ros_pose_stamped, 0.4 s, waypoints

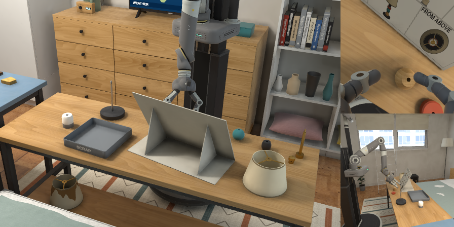R 470 228 80, 41 29 -87, 67 -73 8, 60, tips 0 -42 167, 30 125 157, 0 41 169, -30 125 157. Base. Camera 1821 1106 940, -72 -51 -47, -59 81 3
pose: {position: {x: 0.4705, y: 0.2281, z: 0.0802}, orientation: {x: -0.897, y: -0.360, z: -0.252, w: 0.059}}
gripper: {position: 0.0600}
thumb: {thumb_x: 0.0000, thumb_y: -0.0425, thumb_z: 0.1669}
index: {index_x: 0.0303, index_y: 0.1245, index_z: 0.1571}
middle: {middle_x: 0.0000, middle_y: 0.0408, middle_z: 0.1689}
ring: {ring_x: -0.0303, ring_y: 0.1248, ring_z: 0.1569}
base: {forward: 0.0000, left: 0.0000, turn_left: 0.000}

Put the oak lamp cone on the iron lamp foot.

pose: {position: {x: 0.4730, y: 0.2234, z: 0.0840}, orientation: {x: -0.966, y: -0.184, z: -0.181, w: 0.011}}
gripper: {position: 0.0595}
thumb: {thumb_x: 0.0000, thumb_y: -0.0423, thumb_z: 0.1665}
index: {index_x: 0.0303, index_y: 0.1244, index_z: 0.1572}
middle: {middle_x: 0.0000, middle_y: 0.0412, middle_z: 0.1693}
ring: {ring_x: -0.0303, ring_y: 0.1258, ring_z: 0.1565}
base: {forward: 0.0001, left: 0.0000, turn_left: 0.000}
